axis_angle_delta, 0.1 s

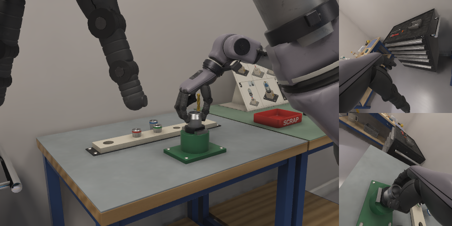R 477 -376 107, 1 0 -100, 93 35 1, 32, tips 16 22 124, 23 71 126, 5 69 125, -12 43 56, -28 40 51. L 560 272 291, 0 0 -100, -100 0 0, 96, tips 15 12 123, 26 -105 124, 5 -106 125, -16 -106 122, -40 -102 103. Base. Camera 451 490 330, 11 -97 -23, -99 -11 -2

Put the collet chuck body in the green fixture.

right position: 0.0 -0.1 0.0; rotation: -0.39 0.55 -0.74 0.2; gripper: 3.3; thumb: -0.1 0.1 0.0; index: 0.0 0.1 0.0; middle: 0.0 0.1 0.0; ring: 0.0 0.0 0.0; little: 0.0 -0.1 0.0
left position: 0.0 0.0 0.0
base: 0.0 0.0 0.0
